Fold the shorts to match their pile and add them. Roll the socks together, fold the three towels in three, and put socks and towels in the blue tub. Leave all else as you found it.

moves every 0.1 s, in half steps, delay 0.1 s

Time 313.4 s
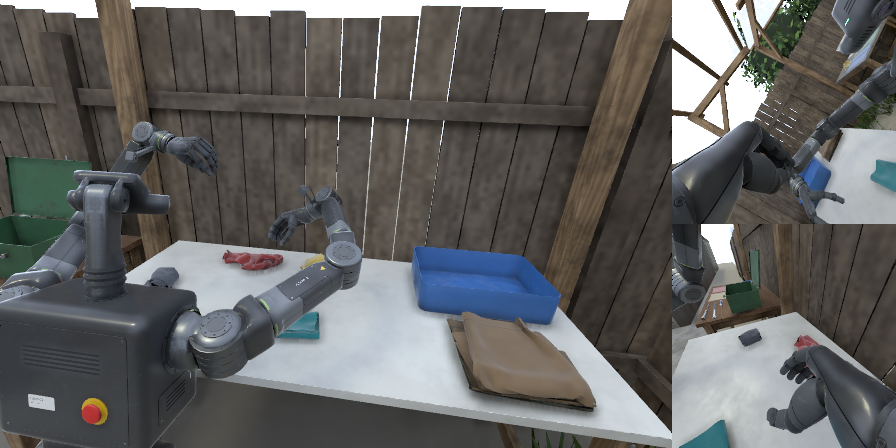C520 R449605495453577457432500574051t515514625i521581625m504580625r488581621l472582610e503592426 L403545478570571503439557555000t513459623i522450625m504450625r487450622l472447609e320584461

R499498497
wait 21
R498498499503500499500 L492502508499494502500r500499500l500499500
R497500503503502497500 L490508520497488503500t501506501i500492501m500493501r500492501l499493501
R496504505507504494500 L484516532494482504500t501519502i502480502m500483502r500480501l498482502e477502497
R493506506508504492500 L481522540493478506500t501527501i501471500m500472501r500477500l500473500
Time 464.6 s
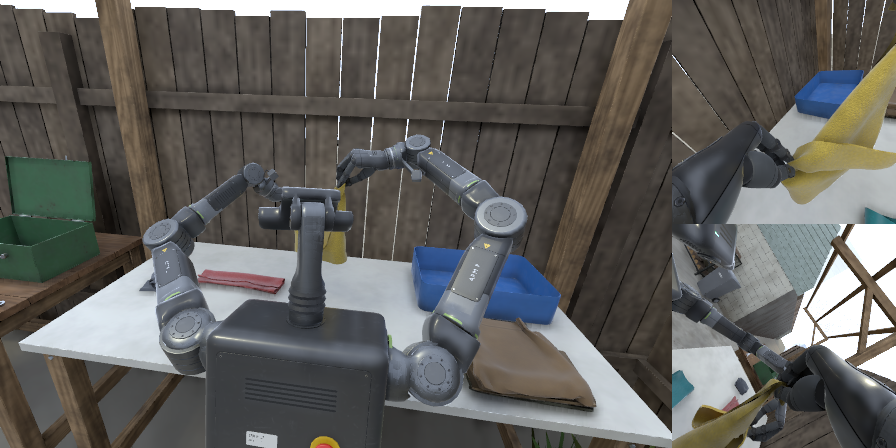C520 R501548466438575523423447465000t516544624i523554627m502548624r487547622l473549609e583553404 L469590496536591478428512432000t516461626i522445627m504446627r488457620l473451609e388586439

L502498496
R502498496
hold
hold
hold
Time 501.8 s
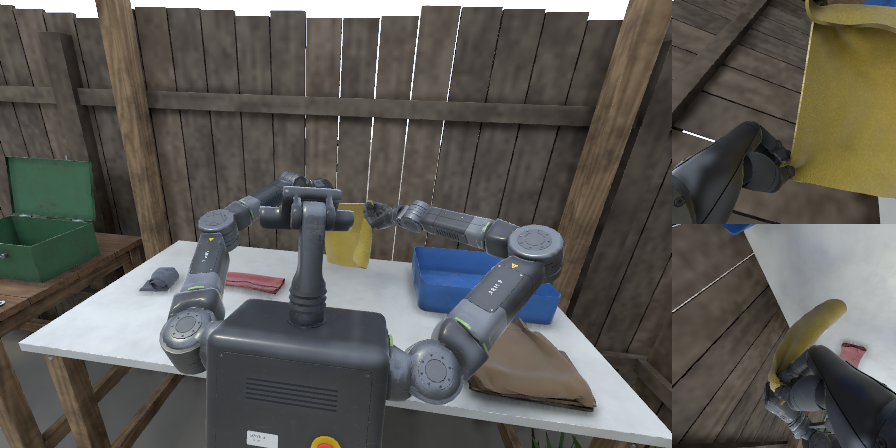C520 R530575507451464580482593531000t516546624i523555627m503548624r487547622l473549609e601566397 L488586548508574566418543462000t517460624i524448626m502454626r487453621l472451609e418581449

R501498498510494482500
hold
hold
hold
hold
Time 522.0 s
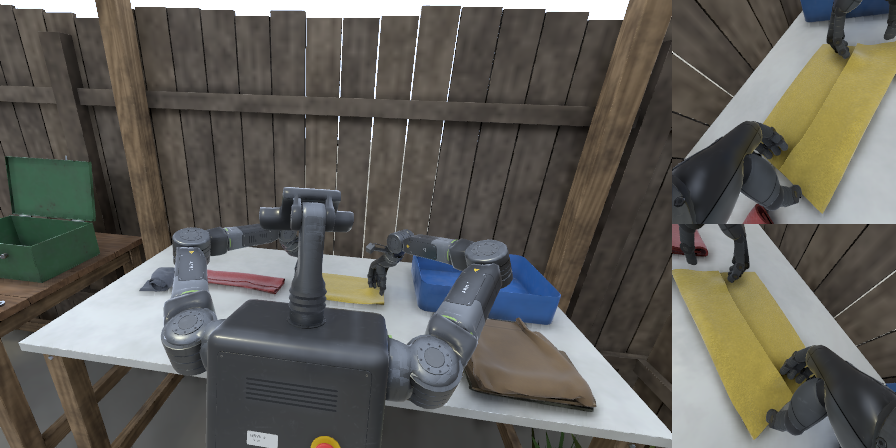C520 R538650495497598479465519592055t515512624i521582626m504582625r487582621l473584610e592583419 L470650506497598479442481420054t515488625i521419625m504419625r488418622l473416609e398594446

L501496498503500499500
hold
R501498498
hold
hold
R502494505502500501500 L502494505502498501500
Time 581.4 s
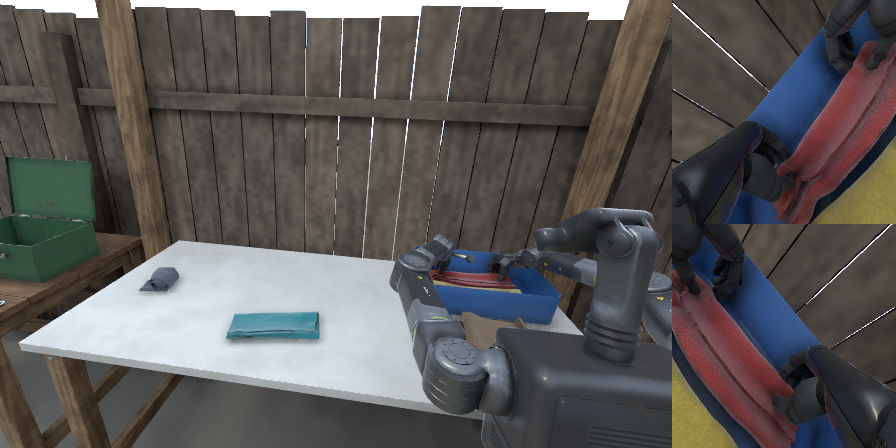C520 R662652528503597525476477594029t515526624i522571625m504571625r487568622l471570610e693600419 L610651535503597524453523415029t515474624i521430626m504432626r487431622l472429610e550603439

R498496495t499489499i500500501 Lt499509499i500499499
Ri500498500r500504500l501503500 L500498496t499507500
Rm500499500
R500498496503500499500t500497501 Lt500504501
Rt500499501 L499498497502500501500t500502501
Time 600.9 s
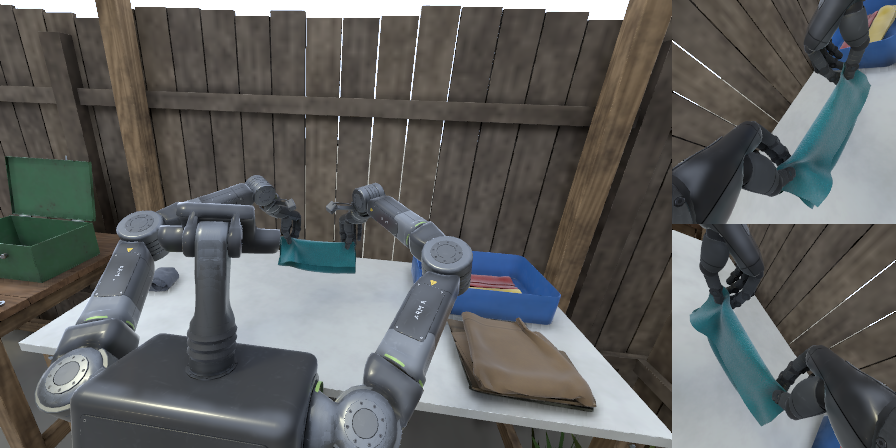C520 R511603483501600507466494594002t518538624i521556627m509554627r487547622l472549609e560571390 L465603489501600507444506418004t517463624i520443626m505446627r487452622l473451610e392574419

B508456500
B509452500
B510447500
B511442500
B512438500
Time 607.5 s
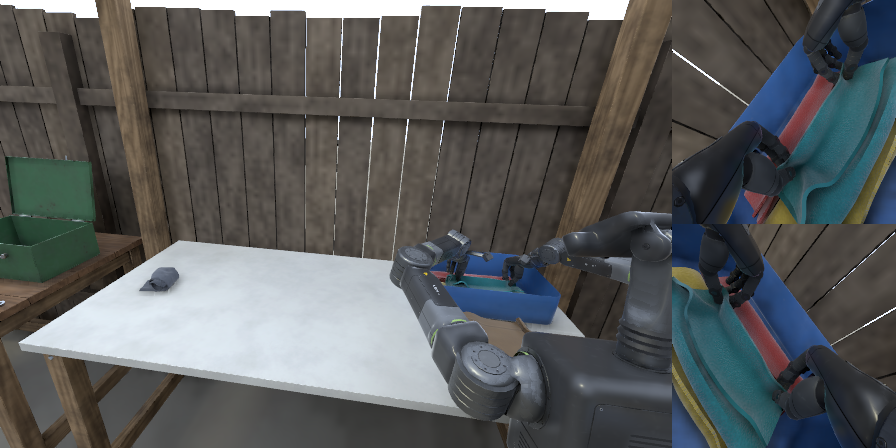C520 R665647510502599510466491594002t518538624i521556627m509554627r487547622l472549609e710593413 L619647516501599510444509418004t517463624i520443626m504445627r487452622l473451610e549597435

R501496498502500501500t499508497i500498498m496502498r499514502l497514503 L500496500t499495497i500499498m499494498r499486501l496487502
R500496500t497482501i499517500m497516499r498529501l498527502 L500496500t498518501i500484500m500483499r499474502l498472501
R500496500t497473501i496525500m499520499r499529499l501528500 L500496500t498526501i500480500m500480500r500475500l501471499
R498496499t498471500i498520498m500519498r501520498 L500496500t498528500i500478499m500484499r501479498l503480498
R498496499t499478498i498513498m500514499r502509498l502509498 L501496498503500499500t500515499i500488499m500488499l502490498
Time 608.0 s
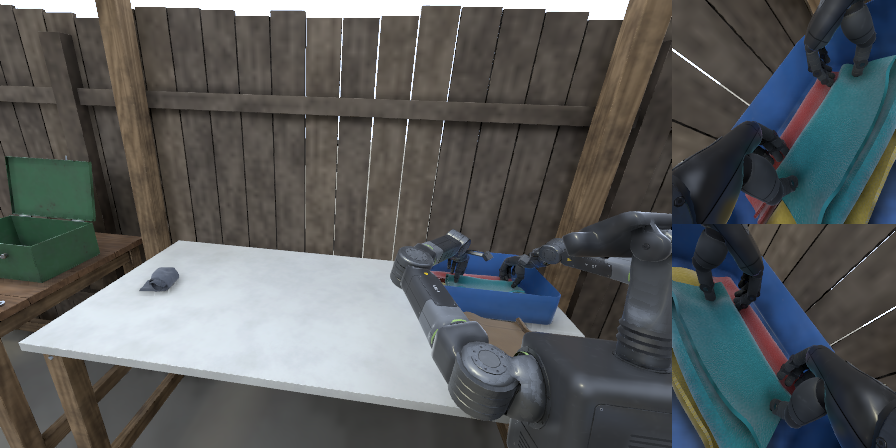C520 R665647510501599511466491594045t515516625i523577626m504574626r486579622l471579610e710593413 L619647516501599510444509418045t515484624i521422626m504425626r487424623l472420610e549597435

R498494499t499487498i498505499m500507500l501505499 L501496498t500504500i500496500
Ri499502500
R500496500 L500494500
Rt499500500i500499500 Li500501500
R500496500502500501500t500503501 L500496500
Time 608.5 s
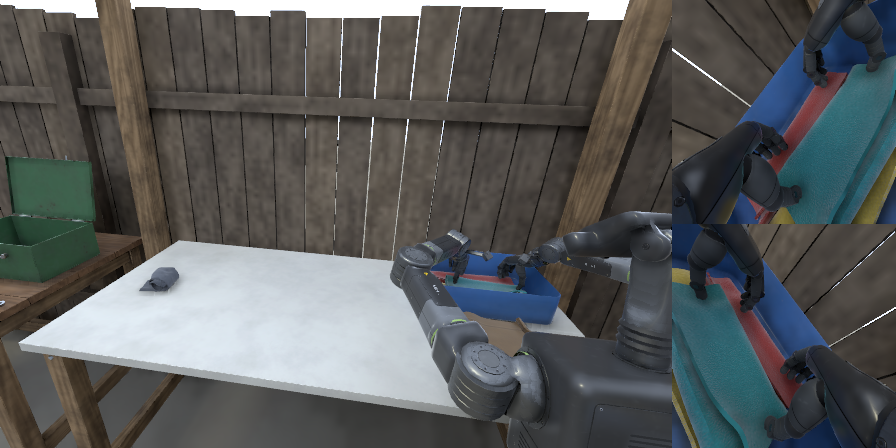C520 R665647511501599511466490594063t515504623i521582625m504581626r488582621l472584610e709593413 L619646517501599511444510418055t515488624i521418626m504419625r487418622l472416609e549597435

Rt500506501 L500496500
Rt501507501
R500496500 L501496498
R500494500 L500496500
R500496500501500498500t500502500
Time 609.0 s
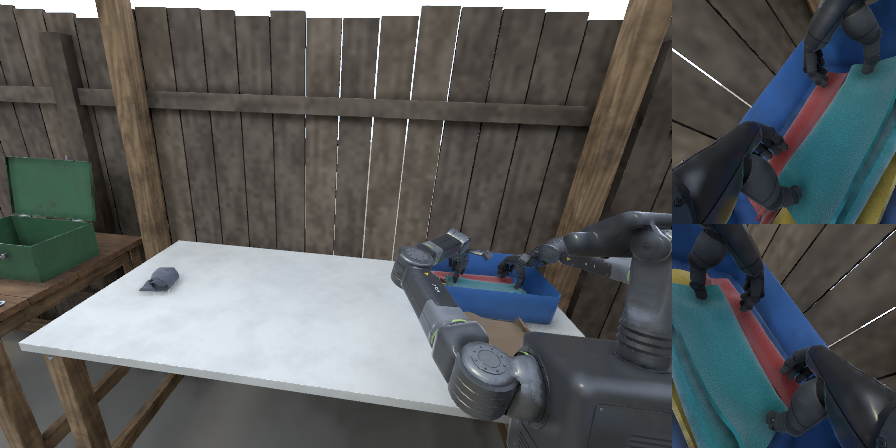C520 R665646511501599511466490593055t515511624i521581625m504581626r488582621l472584610e710593413 L619646517501599511444510418055t515488624i521419626m504419625r487418622l472416609e550597435

L500496500502500501500
R500494500 L500494500
R502488501502500501500 L500488500503500499500
R501480503504500502500 L499480502503500499500
R502472505504500500500 L500470506504500500500
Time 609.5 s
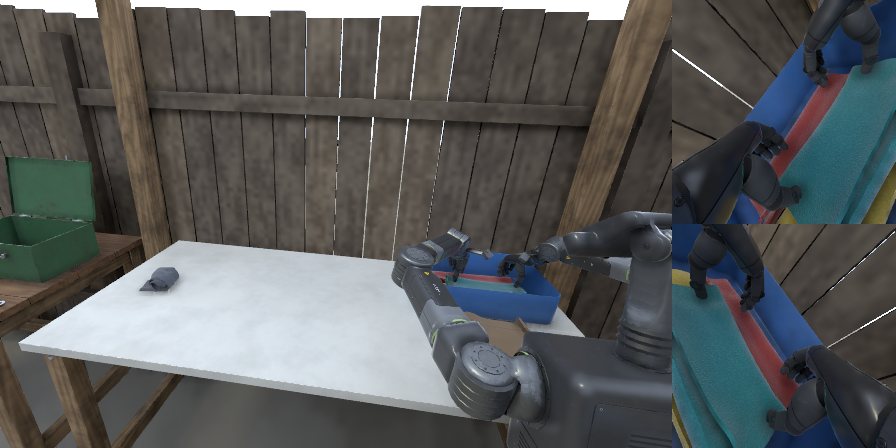C520 R666644512501599513466489593054t515512624i521581625m504581626r488582621l472584610e709592413 L619644518502599513444511418055t515488624i521419626m504419625r487418622l472416609e550596435

R502464505504500500500 L500462506504500500500
R501458503 L497458503
R503456499503500499500 L496456500
R500454496 L493454497
R499456493500500500500 L492454492
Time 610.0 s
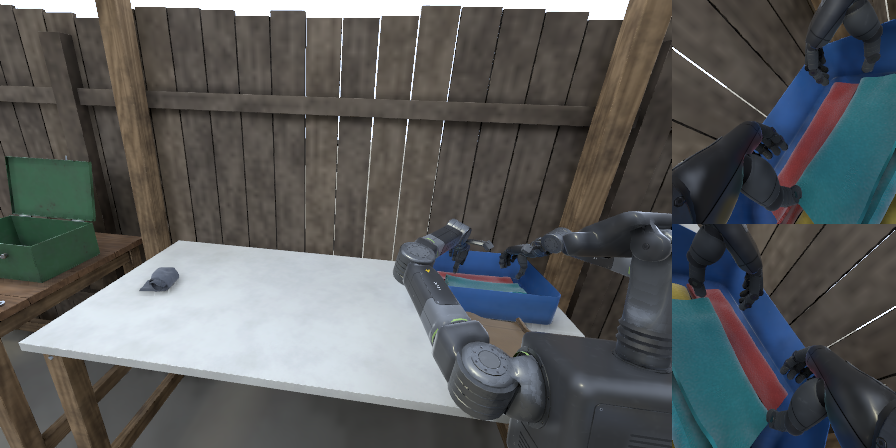C520 R666635513502599515466486593054t515512624i521581625m504581626r488582621l472584610e709589413 L618635520502599514444513418055t515488624i521419626m504419625r487418622l472416609e551593435

R498456488497502501500 L489456491e496476494
R497454486 L488456488498500499500
R497456481498500499500 L487456484
R496456479 L486456481497500501500
R495458476497500501500 L483460478
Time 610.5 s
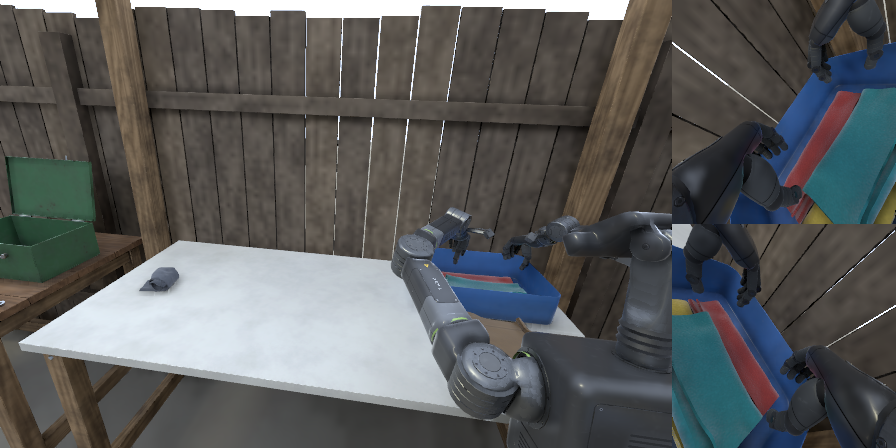C520 R666624510502599514466488593054t515512624i521581625m504581626r488582621l472584610e709583411 L615624517502599513444512418055t515488624i521419626m504419625r487418622l472416609e548587433

R495462476497500501500 L484462476497500501500
R496470479 L485470479
R497476481e500482494 L490476483
R498486488 L496486490
R500492494
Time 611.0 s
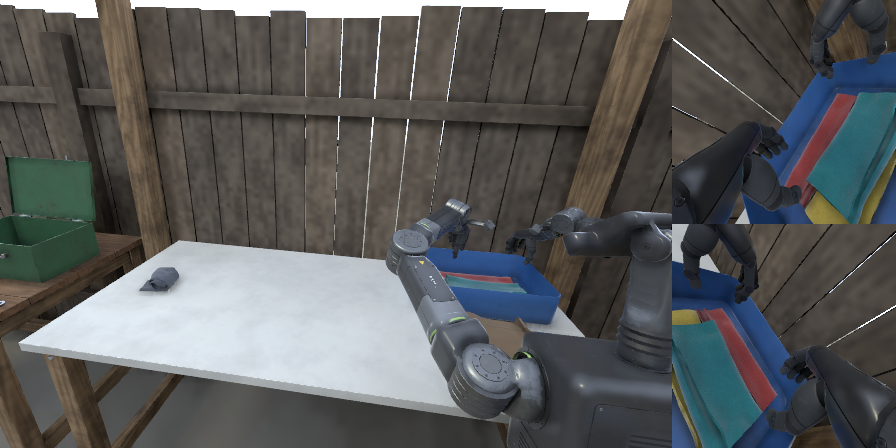C520 R665618506502599513466489593054t515512624i521581625m504581626r488582621l472584610e711579409 L612618513501599512444511418055t515488624i521419626m504419625r487418622l472416609e544584431

hold
hold
hold
L500496496
hold
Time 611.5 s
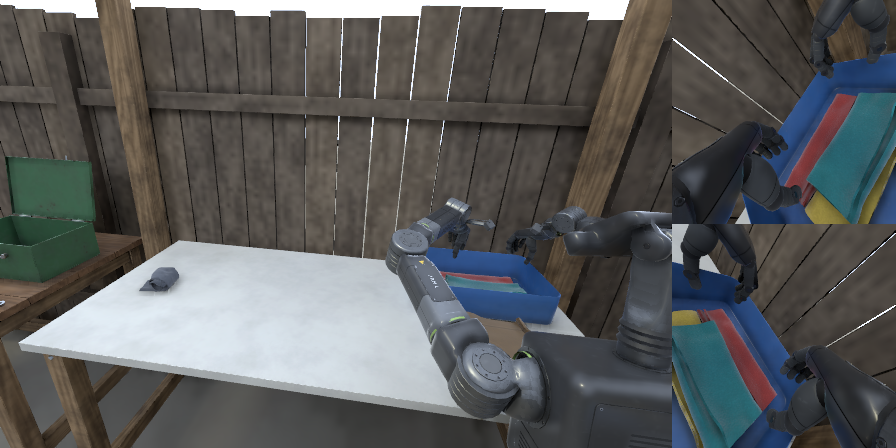C520 R665618506501599512466489594054t515512624i521581625m504581626r488582621l472584610e711579408 L612618513501599512444511418055t515488624i521419626m504419625r487418622l472416609e544584431

R498496495
hold
hold
hold
B500501500
B500504500
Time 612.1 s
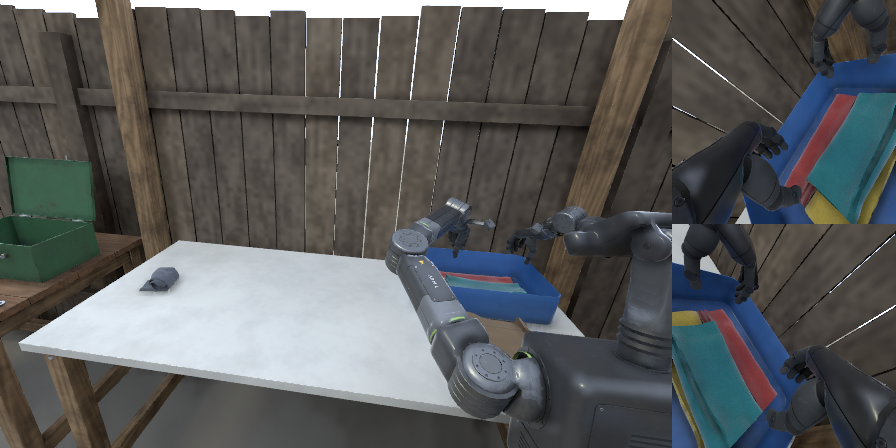C520 R665617505501599512466489594054t515512624i521581625m504581626r488582621l472584610e711578408 L612618513501599512444511418055t515488624i521419626m504419625r487418622l472416609e544583431

B500510500
R496498498 B500515500
B500521500
B500526500
B500531500
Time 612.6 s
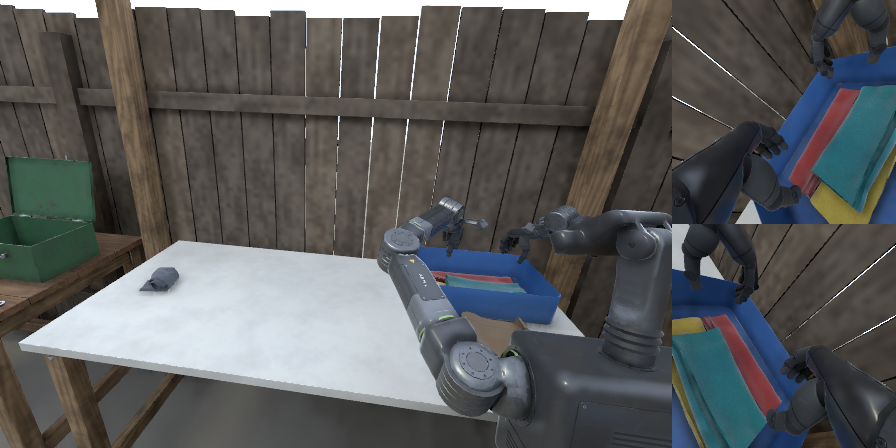C520 R656617507501599512466489593054t515512624i521581625m504581626r488582621l472584610e702578409 L604618514501599512444511418055t515488624i521419626m504419625r487418622l472416609e535584432

B500535501
B500540501
B500544500
B500548500
B500553501
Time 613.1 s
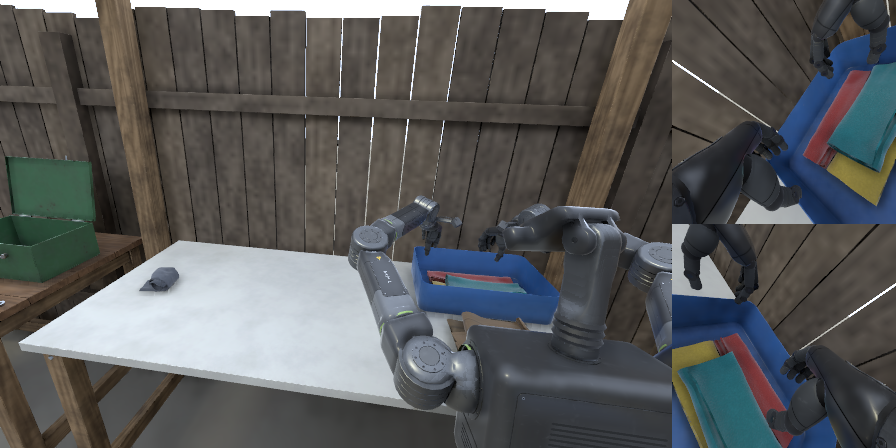C520 R637617509501599512466489593054t515512624i521581625m504581626r488582621l472584610e686578412 L585618516501599512444511418055t515488624i521419626m504419625r487418622l472416609e519583434

B500557501
B500560501
B500563501
B500566501
B500568500
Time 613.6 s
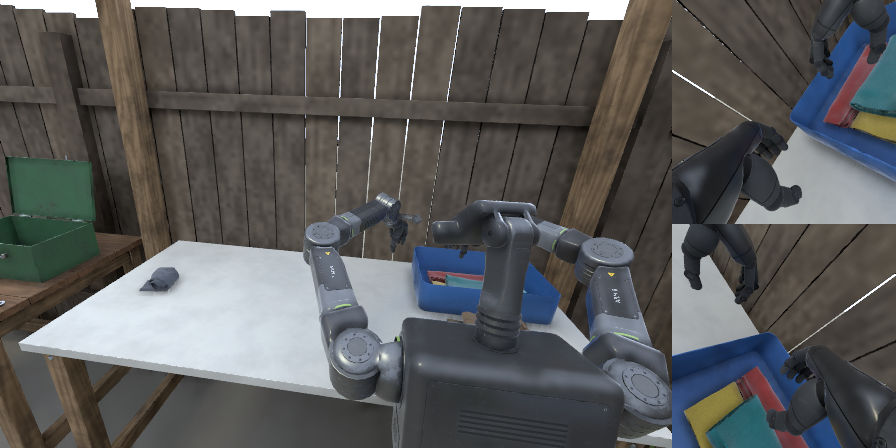C520 R602617514501599512466489593054t515512624i521581625m504581626r488582621l472584610e649578417 L550618520501599512444511418055t515488624i521419626m504419625r487418622l472416609e482583438

B500571500
B500573500
B500574501
B500575501
L499498497 B500576501
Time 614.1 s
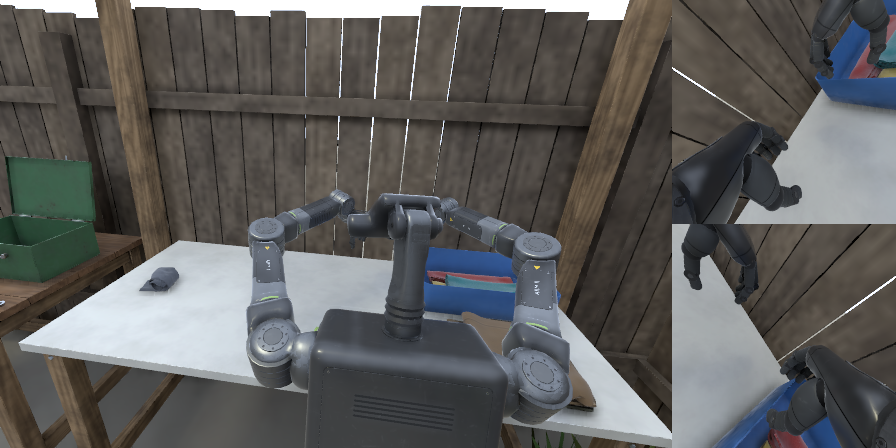C520 R568617518501599512466489593054t515512624i521581625m504581626r488582621l472584610e619578420 L516618525501599512444511418055t515488624i521419626m504419625r487418622l472416609e452583442

B500576501
B500577501
B500576501
B500575501
B500575501
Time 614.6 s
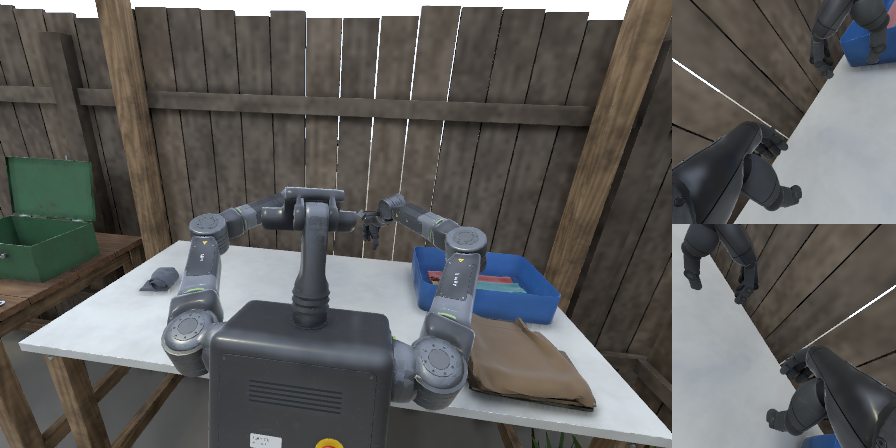C520 R524617523501599512465489593054t515512624i521581625m504581626r488582621l472584610e571578426 L472618530501599512445511417055t515488624i521419626m504419625r487418622l472416609e404584447

B500574500
B500572500
B500569501
B500567501
B500564501
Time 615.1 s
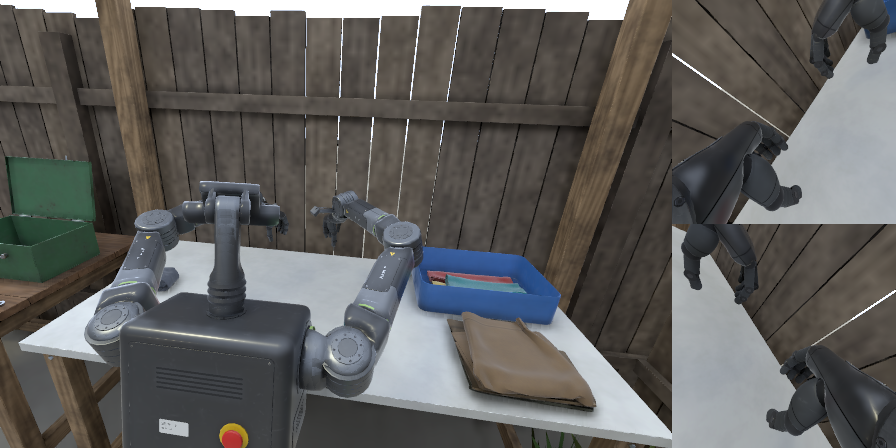C520 R490617527501599512465489593054t515512624i521581625m504581626r488582621l472584610e541578430 L438618534501599512445511417055t515488624i521419626m504419625r487418622l472416609e374584451

B500560500
B500558500
B500554500
B500550501
B500545501
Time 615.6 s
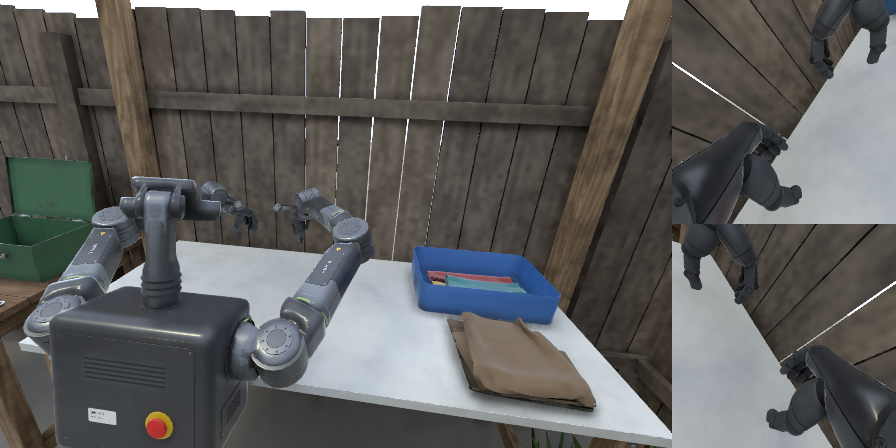C520 R457617531502599512465489593054t515512624i521581625m504581626r488582621l472584610e505578435 L404618537501599512445511417055t515488624i521419626m504419625r487418622l472416609e337584455

B500541500
B500536500
B500532500
B500527501
B500522500
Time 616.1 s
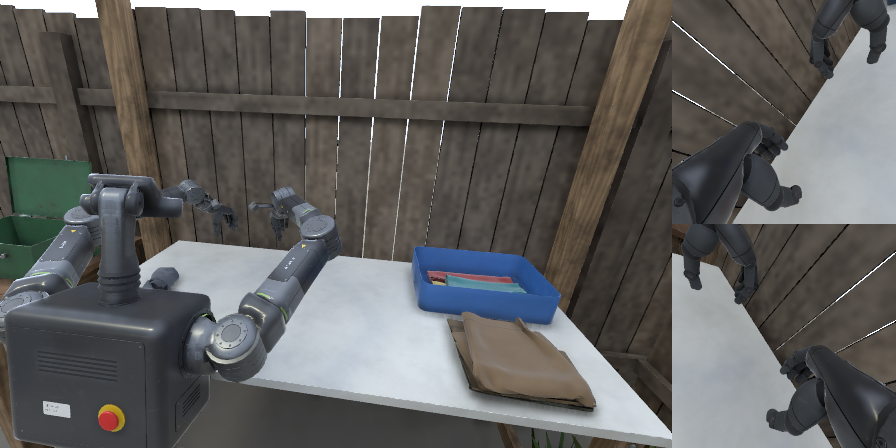C520 R440617533501599512465489593054t515512624i521581625m504581626r488582621l472584610e489578436 L387618539501599512445511417055t515488624i521419626m504419625r487418622l472416609e322584456

B500516500
B500511500
B500506500
hold
hold
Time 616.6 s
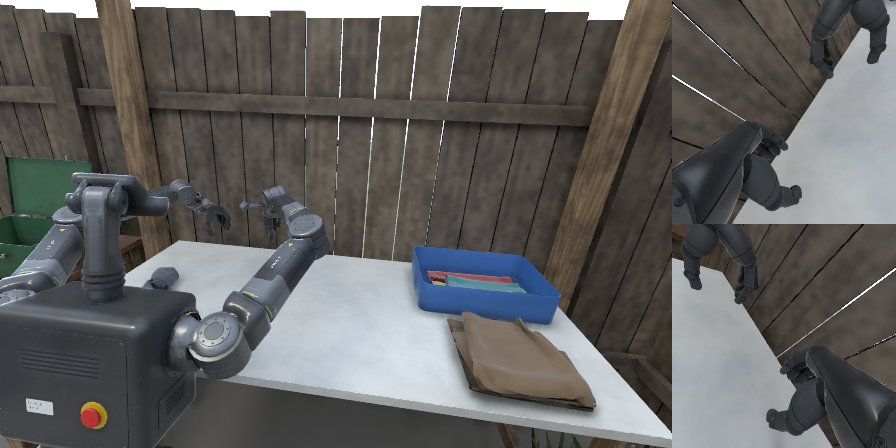C520 R433617534501599512465489593054t515512624i521581625m504581626r488582621l472584610e481578437 L381618540501599512445511417055t515488624i521419626m504419625r487418622l472416609e314584457

hold
hold
hold
R505496489 L488498493500506500500t500503500i500497500m500497501r500497500l500497500
R510496480502502501500 L475498487498512499500t500508500i500491500m500491501r500491500l501494500
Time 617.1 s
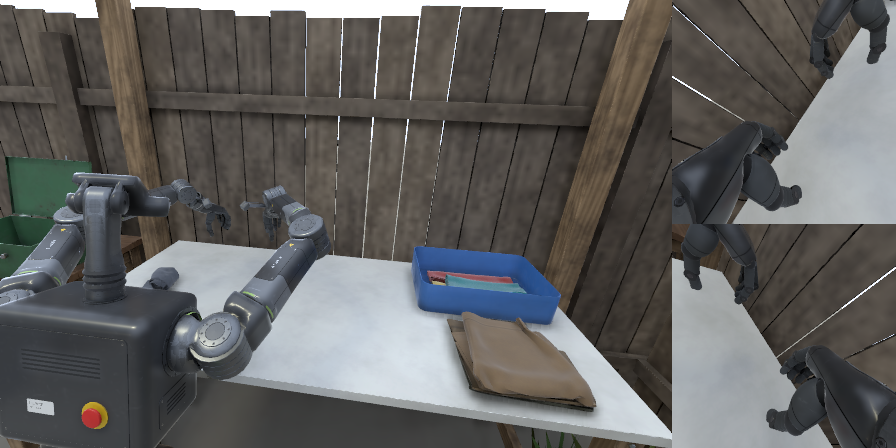C520 R434617534501599512465489593054t515512624i521581625m504581626r488582621l472584610e481578437 L381618540501599512445511417055t515488624i521419626m504418625r487418622l472416609e314584457

R519494469504502500500 L460500481498520499500t500513500i500486500m500486500r500486500l501490498
R522492462504502500500 L452502476497526501500t500517500i500484500m500484500r500486500l500489496
R528492458504502500500 L444504472496530500500t500517498i500487499m500483499r500484500l500490495
R529492456506502500500 L443506470496532500500
R530494454506504500500 L442508467496532500500i500494499
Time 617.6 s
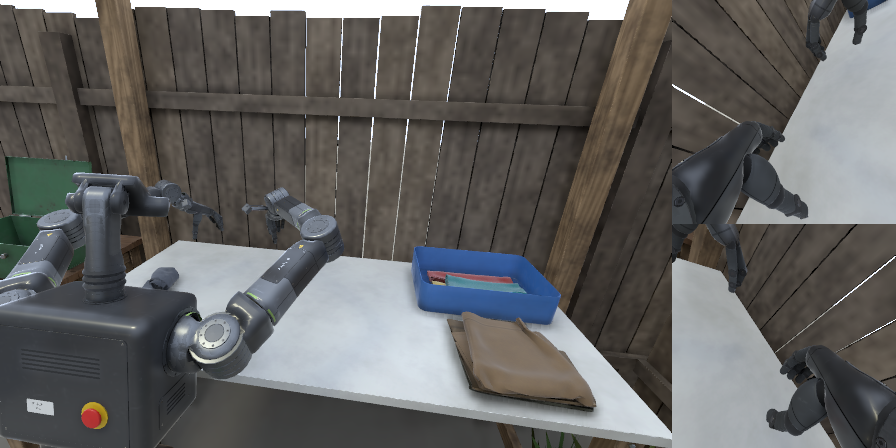C520 R440616525502599517467485593054t515512624i521581625m504581626r488582621l472584610e492576429 L369619534503600509427509432096t515510623i521398625m504395625r487395622l473403606e302589454

R530490454504504500500 L445508466496534500500l499494497
R530490454504502500500 L450508464494534500500l499494497
R530492454504502500500 L452510465494534500500l499494497e476514490
R531494452504502500500 L457512463495532502500
R530492454504504500500 L458512461497532503500
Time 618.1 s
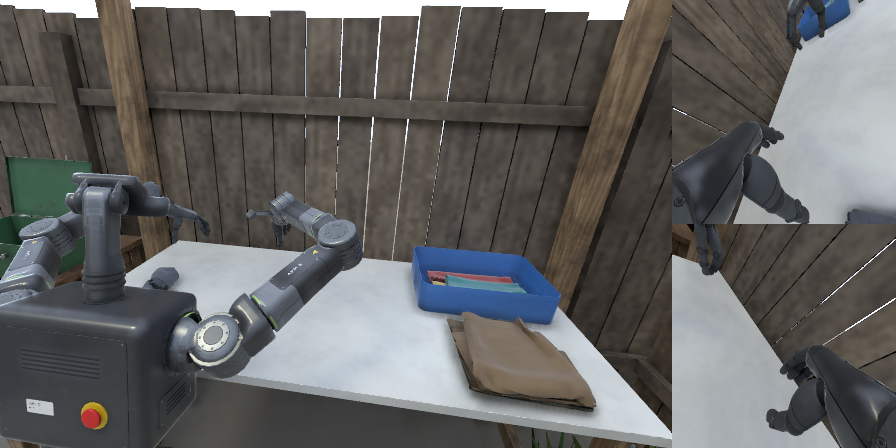C520 R447615514502598521469480593054t515512624i521581625m504581626r488582621l472584610e503575419 L356622526505600504411506455096t515512623i521396625m504393625r487394622l472396603e293594451

R530492454504504500500 L460512460497532503500
R530492454504502500500e530500458 L463514459497534503500
R530492454504502500500 L466516458498534504500
R530492454506502500500 L466518456498534504500
R530492454506504500500 L467520454498532504500
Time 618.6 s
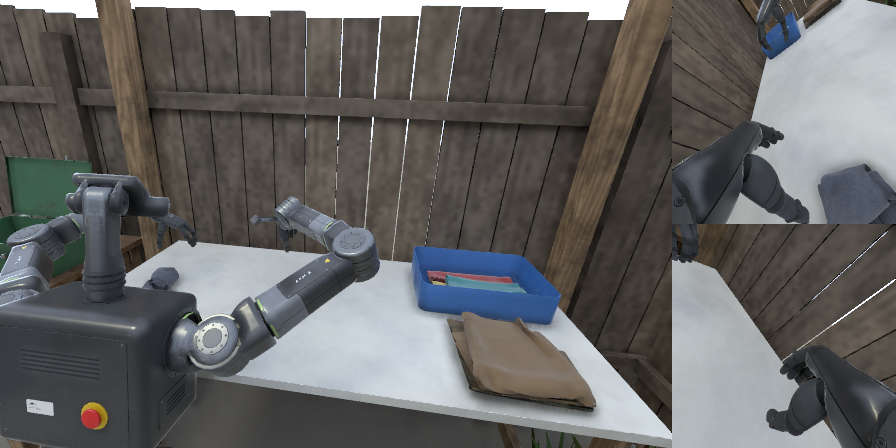C520 R454613504503597526471476593054t515512624i521581625m504581626r488582621l472584610e510576409 L347626516503600501402503480096t515512623i521396625m504393625r487394622l472396602e288597448

R530492454504504500500 L470520453499532502500
R527492455504502500500 L474522454498530504500
R525492461504502500500 L476520458498528504500
R520494467 L484516465499524502500e489504491
R516496476503502499500 L487512473499518502500
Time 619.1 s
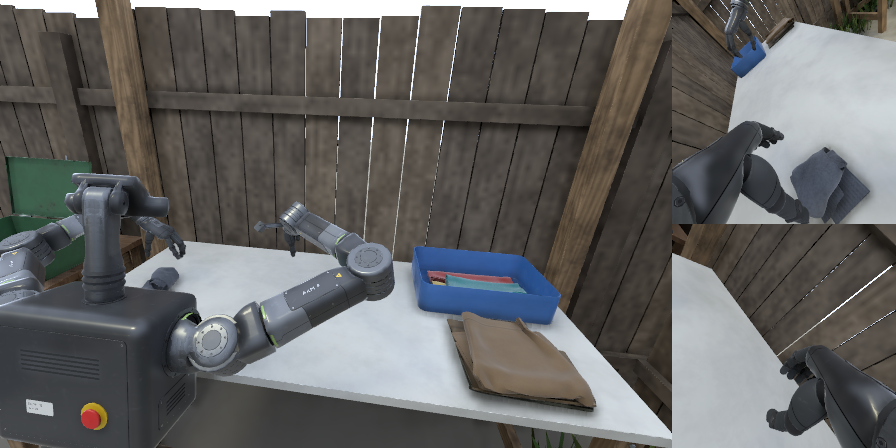C520 R461612494504595530474472592054t515512624i521581625m504581626r488582621l472584610e518580398 L340631505501600500400501507096t515512623i521396625m504393625r487394622l472396602e283601444

R508496486 L494504484
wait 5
R501498498
hold
hold
hold
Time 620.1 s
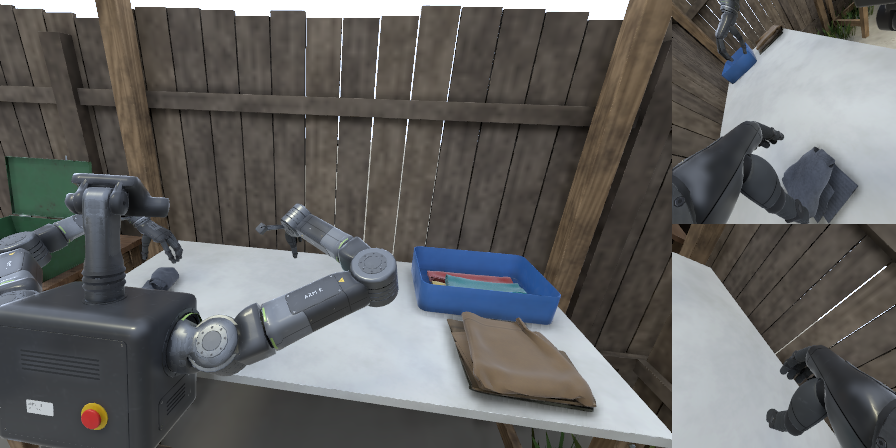C520 R463612491504595531474471592054t515512624i521581625m504581626r488582621l472584610e519582395 L339633503500600500401500512096t515512623i521396625m504393625r487394622l472396602e281601443

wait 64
L500506496499498502500
L499514493501494503500
L497522492500488504500
L495526491501484507500
L497532492501482509500
L499536493501480509500
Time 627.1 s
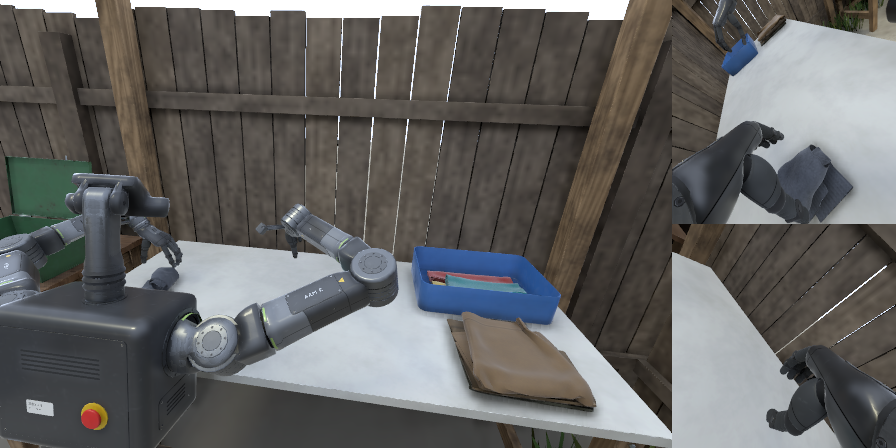C520 R463612491504595531474471592054t515512624i521581625m504581626r488582621l472584610e519582395 L339637502497600500400497505096t515512623i521396625m504393625r487394622l472396602e279602441

L500538496501484507500
L500538496500488506500
L501538498500492506500
L501538498500494504500
L496534498501496503500e497506497
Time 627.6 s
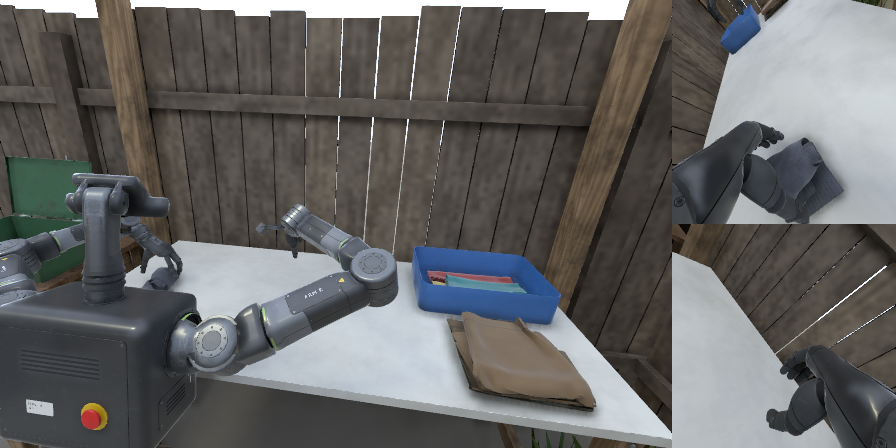C520 R463612491504595531474471592054t515512624i521581625m504581626r488582621l472584610e519582395 L338648501489599499401489492096t515512623i521396625m504393625r487394622l472396602e277606439

L491526496501496498500
L486516496502498496500
L484512496500500494500
L488508497500500494500
L492506499500500494500
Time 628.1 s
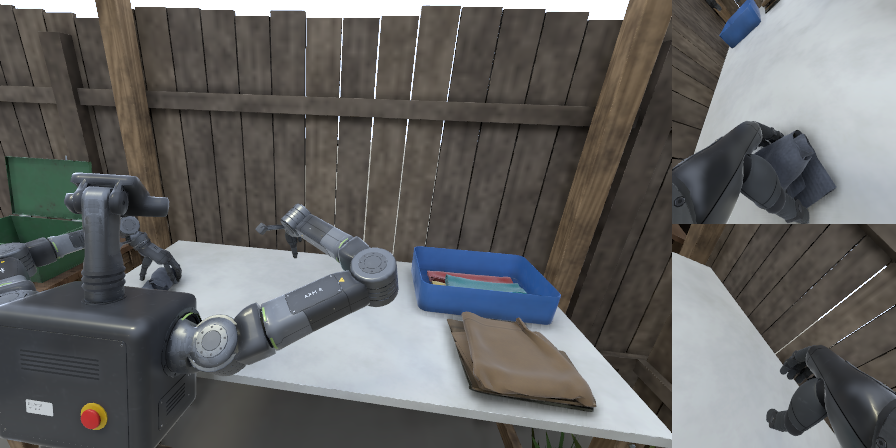C520 R463612491504595531474471592054t515512624i521581625m504581626r488582621l472584610e519581395 L336654501492600499401492490096t515512623i521396625m504393625r487394622l472396602e274607437

R501498498 L496506498501500492500
L496506498501500492500
L496506498501500492500
L496504498501500492500
L499504497
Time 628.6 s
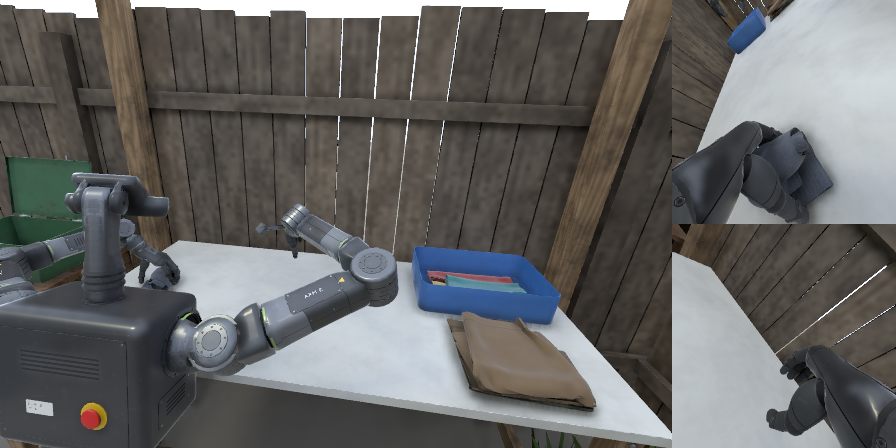C520 R463612492504595531474471592054t515512624i521581625m504581626r488582621l472584610e519581395 L335656501498600500400499490096t515512623i521395625m504393625r487394622l472396602e273609435

hold
hold
hold
Lm500501501
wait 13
Lm501500500
hold
hold
hold
hold
hold
Lm500499500
hold
hold
hold
hold
Lm500500501
hold
hold
hold
Lm500500499
hold
hold
hold
hold
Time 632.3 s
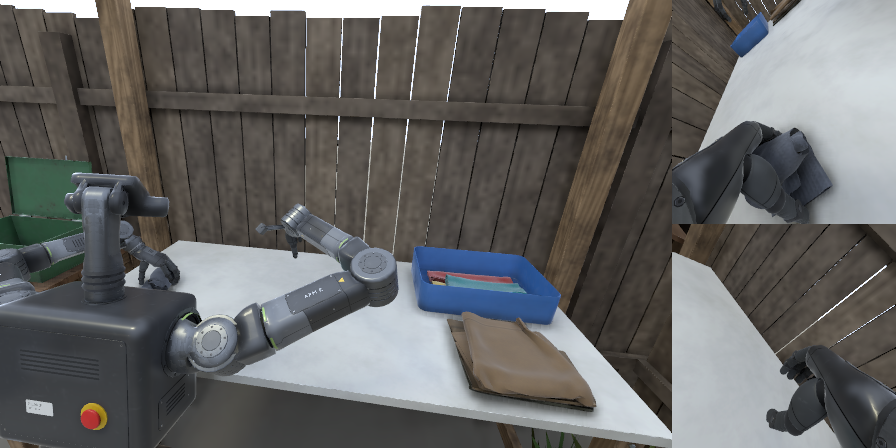C520 R463612491504595531474471592054t515512624i521581625m504581626r488582621l472584610e519581395 L335656501501600500401501490096t515512623i521395625m504394625r487394622l472396602e273610435

hold
Lm500501501
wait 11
L501500498t500490502i500504501m500504500r500503500l500503502
L504500500t500484502i500510501m500510500r500509500l500507504
L505500498t500483501i500511500m500512500r500511500l500509505
L505500498t500488500m500513500r500511500l500509504
L503500499t500489500i500508499m500513500r500511500l501510503
L504500500t500486500i500512500m500512500r500511500l500508502
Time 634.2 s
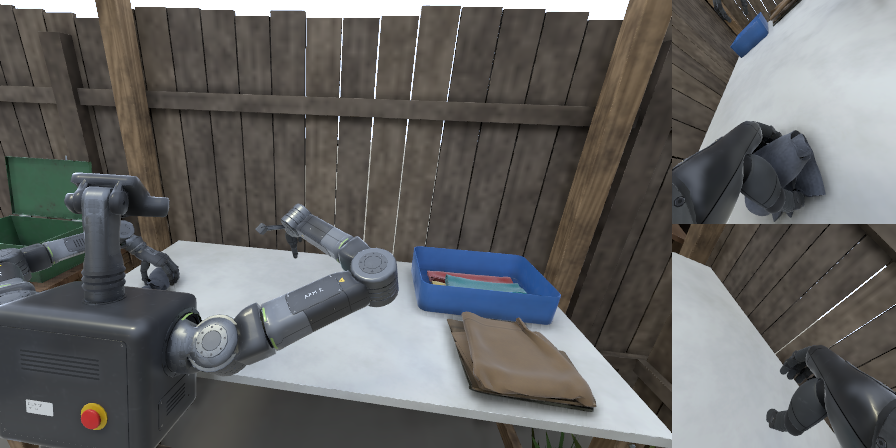C520 R463612491504595531474471592054t515512624i521581625m504581626r488582621l472584610e519581395 L336656501501600500401501490075t515495624i521408625m504404625r487405622l472405607e273610435

L504500500t500490500i500513500m500512500r500511500l500511501
L505500498t500494500i500511500m500512500r500512500l500506500
L505500498t500497500i500505500m500505500r500505500l500505500
L507500499t500497500i500504500m500505500r500505500l500504500
Lm500503500
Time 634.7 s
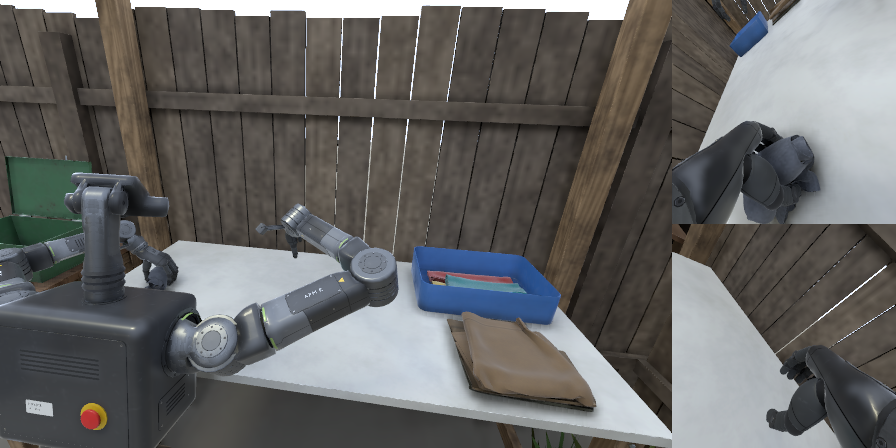C520 R463612492504595531474471592054t515512624i521581625m504581626r488582621l472584610e519581395 L337656501500600500400500490050t515487624i521423625m504421625r487421622l472418609e274610436

L507500499t500496500
Lt500499500m500499500r500503500l500503500
L507500499t501493499i500503500m500501500r500506500l500506500
L505498498t501487498i500506499m500503499
L507498499t501484498i500507499m500505500r500504500l500504500
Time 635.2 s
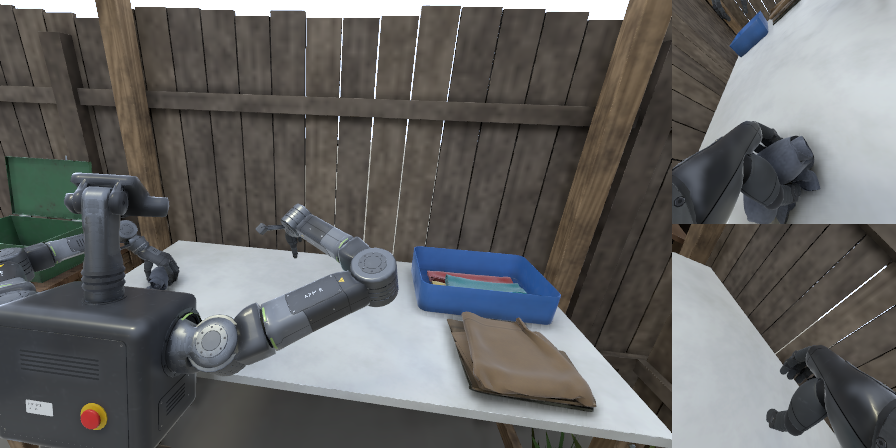C520 R463612491504595531474471592054t515512624i521581625m504581626r488582621l472584610e519581395 L339656501500600500401500490043t515483624i521427625m504424625r487427622l472426609e274610436

L504496500t501489498i500506499r500504500l500503500
L504496500t500496500m500503500r500505500l500504500
L504494500t500501500i500502500m500503500r500505500l500505500
L505494498t499502501
L505494498t499502501r500503500l500503500
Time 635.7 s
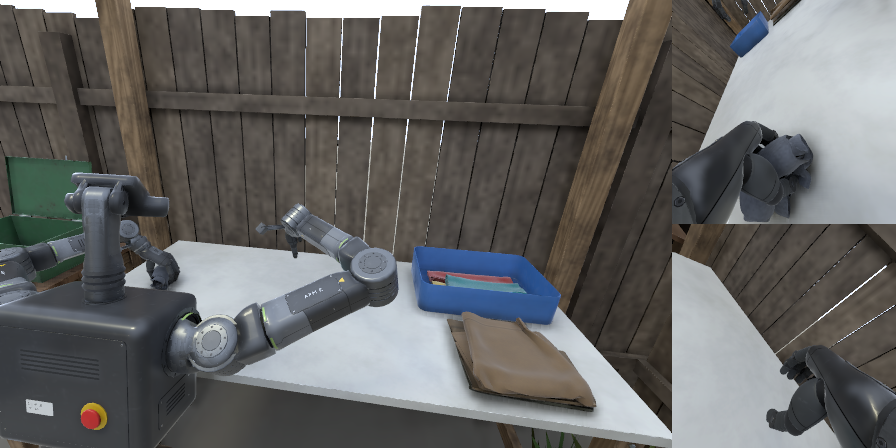C520 R463612491504595531474471592054t515512624i521581625m504581626r488582621l472584610e519581395 L340656501500600500400500490028t516474623i521433624m504429625r487433622l472432609e275610437

L505494498i500500501
Lt500501500m500501500r500503499
Li500501500l501502500
hold
Li500501500
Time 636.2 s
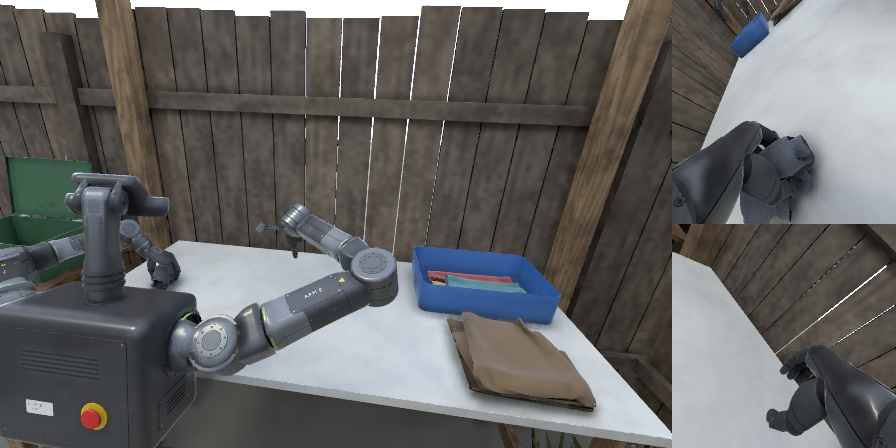C520 R463612491504595531474471592054t515512624i521581625m504581626r488582621l472584610e519581395 L341655501500600500401500490030t515477624i521433625m504431625r487436621l472434609e275610437

Lr500501500
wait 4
L501488498
L501474498
L501460498500498500500
L503450499499494502500e503476503
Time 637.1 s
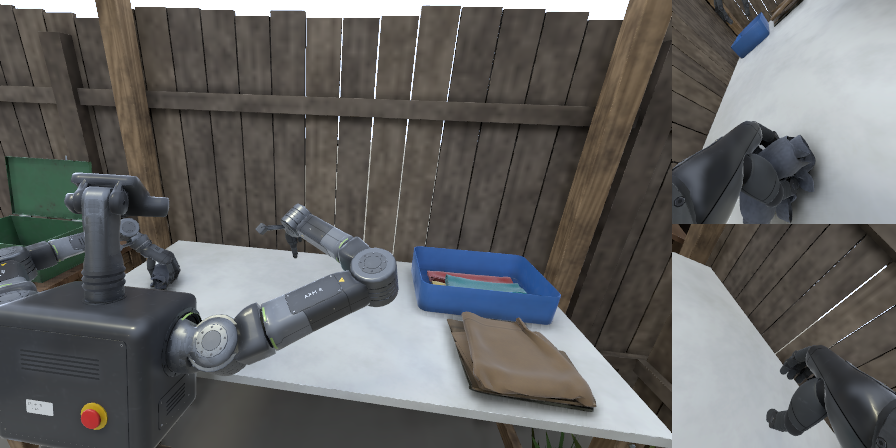C520 R463612492504595531474471592054t515512624i521581625m504581626r488582621l472584610e519581395 L341652501500600500401500490030t515477624i521433625m504431625r487437621l473435609e275608437

L508442501499486502500e503470503
L516436504500480504500
L523438507500478504500
L529440508500478504500
L533448509498476504500
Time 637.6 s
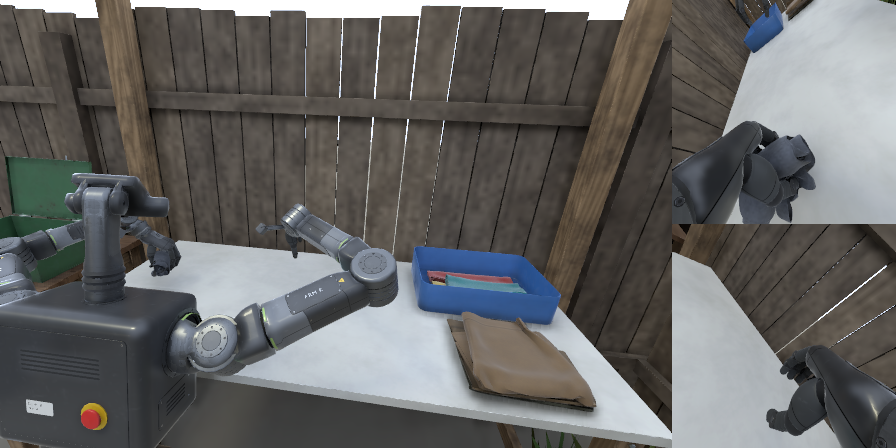C520 R463612491504595531474471592054t515512624i521581625m504581626r488582621l472584610e519582395 L343639503498600500403498478030t515477624i521433625m504431625r487437621l473435609e276602438

L533454509498474504500
L533462509498472504500
L532468507498472504500
L530472506497470503500e521470513
L532472507497470503500
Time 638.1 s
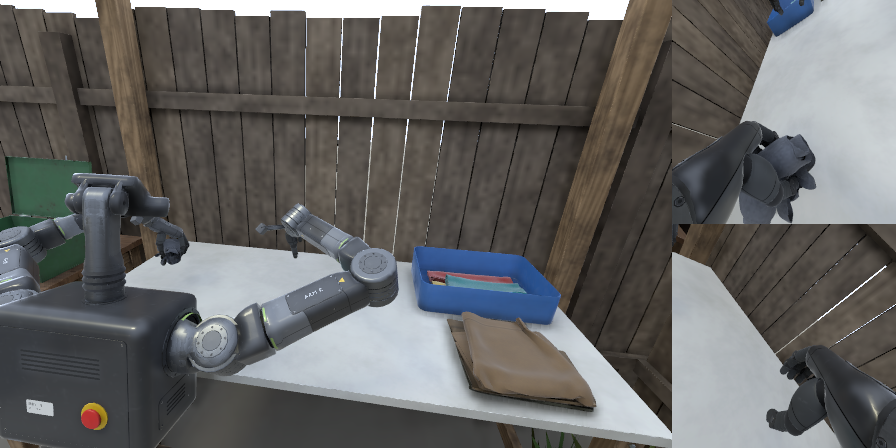C520 R463612492504595531474471592054t515512624i521581625m504581626r488582621l472584610e519582395 L352628505495600496411494454030t515477624i521433625m504431625r487437621l473435609e282595443

L534472506499470502500
L534474506499470502500
L534474506497470501500
L534476506497470503500
L536478506498470504500
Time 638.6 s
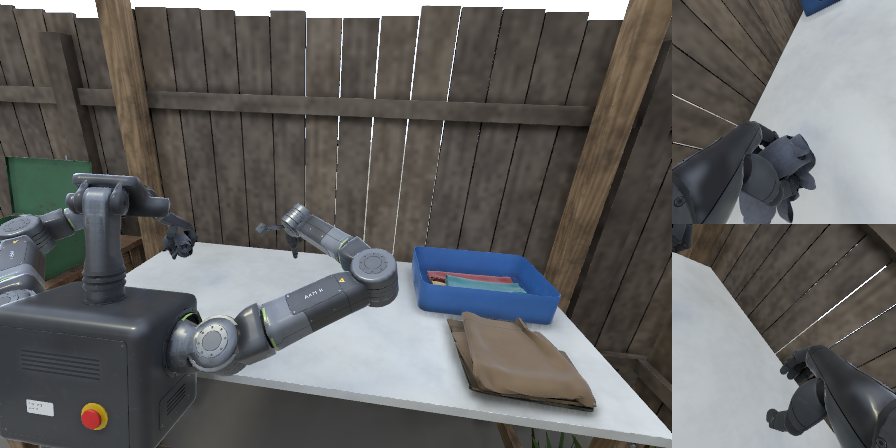C520 R463612491504595531474471592054t515512624i521581625m504581626r488582621l472584610e519582395 L361622507494600492427491432030t515477624i521433625m504431625r487437621l473435609e288588446

L539478505498470504500
L539480505497470501500
L539482505497470501500
L541484506498468504500e547470517
L542484504498470504500e550468514
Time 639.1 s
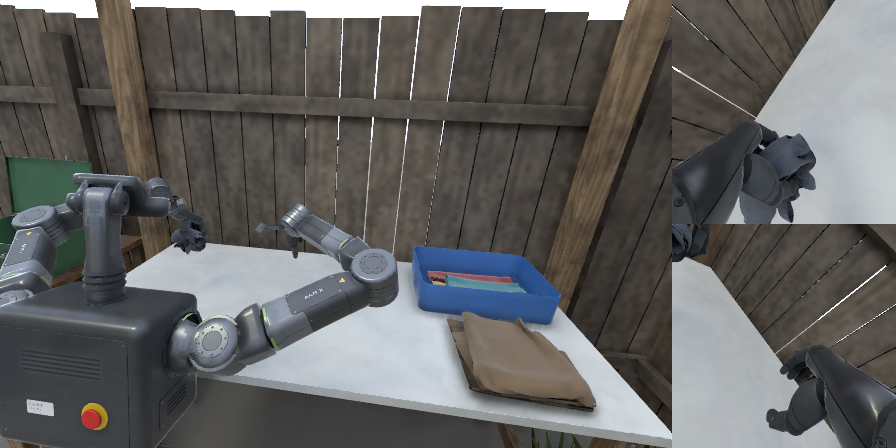C520 R463612491504595531474471592054t515512624i521581625m504581626r488582621l472584610e519582395 L371618509495599488447487416030t515477624i521433625m504431625r487437621l473435609e298582450

L543486505497470503500e551472513
L543490505497470501500e553476513
L543494507499470502500
L537492505499474502500
L530496502497480501500
